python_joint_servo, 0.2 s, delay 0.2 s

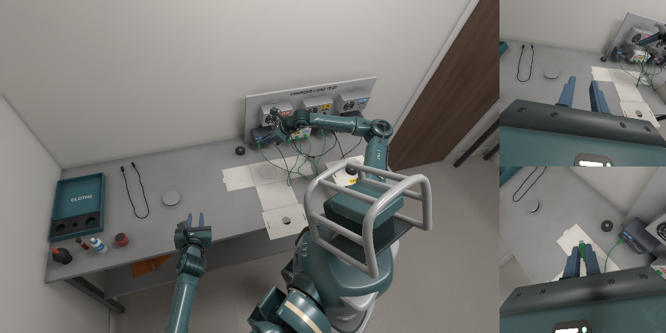R joints 113 73 -105 109 -91 55 14, 531 -313 248, 59 25 -77, 40 -92 0, 11. L joints 120 71 -123 129 -117 16 35, 476 148 273, 64 -67 -38, -72 -70 1, 27. Torso joints 373. Base. Camera 73 402 1139, 37 -50 -79, -78 -63 3
right.servo_j([1.964, 1.278, -1.838, 1.896, -1.588, 0.963, 0.242])
right.gripper.move(0.011)
left.servo_j([2.102, 1.243, -2.148, 2.254, -2.041, 0.273, 0.605])
left.gripper.move(0.027)
torso.move(0.373)
base.move(0.000, 0.000, 0.000)

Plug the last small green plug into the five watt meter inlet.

right.servo_j([2.041, 1.387, -1.758, 1.831, -1.640, 1.160, 0.335])
right.gripper.move(0.000)
